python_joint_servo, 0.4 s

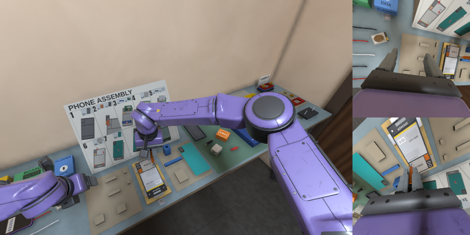R joints 105 10 62 77 88 83 -142, 540 -13 896, 0 0 -100, 6 100 0, 11. L joints 141 55 26 136 47 57 85, 456 224 909, 49 -3 -87, 22 -96 15, 70. Torso joints 727. Base. Camera 132 -19 1450, 73 -17 -66, -22 -97 0
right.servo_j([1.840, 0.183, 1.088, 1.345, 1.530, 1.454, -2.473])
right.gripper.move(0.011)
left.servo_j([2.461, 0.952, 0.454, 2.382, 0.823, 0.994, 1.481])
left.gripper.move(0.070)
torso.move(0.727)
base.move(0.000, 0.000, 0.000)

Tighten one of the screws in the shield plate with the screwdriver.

right.servo_j([1.833, 0.176, 1.085, 1.335, 1.530, 1.453, -2.515])
right.gripper.move(0.000)
left.servo_j([2.459, 0.951, 0.455, 2.380, 0.825, 0.993, 1.481])
